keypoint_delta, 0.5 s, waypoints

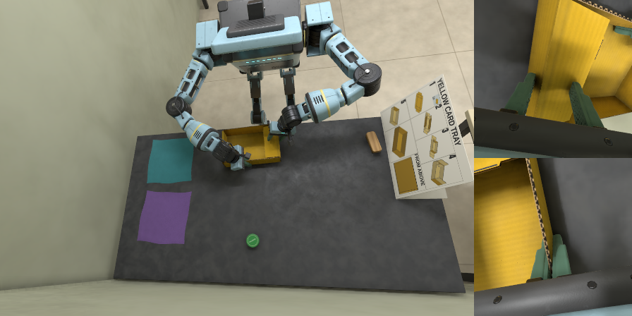R -202 1218 446, 40 91 2, 3 1 -100, 2. L -66 1170 547, -40 92 -2, -92 -40 -3, 48. Base. Camera 2036, -20 91 36, 98 21 0

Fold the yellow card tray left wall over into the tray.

R500512500500500496500500505 L478505497544528502544500502 B500500500
